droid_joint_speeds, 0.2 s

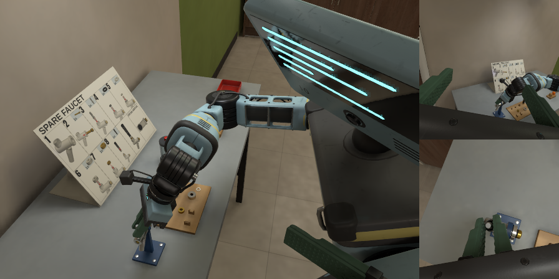R joints 102 16 -80 100 -124 83 60, 538 24 147, 47 20 -86, 39 -92 0, 14. L joints 69 65 39 134 -73 85 18, 284 326 538, 80 -60 -7, -60 -79 -14, 110. Torso joints 453. Base. Camera 309 472 795, 10 -78 -62, -99 -14 1

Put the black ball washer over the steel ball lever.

[0.00, 0.00, 0.00, 0.00, 0.00, 0.00, 0.00, 0.90, 0.00, 0.00, 0.00, 0.00, 0.00, 0.00, 0.00, 0.00, 0.000, 0.000, 0.000, 0.00]
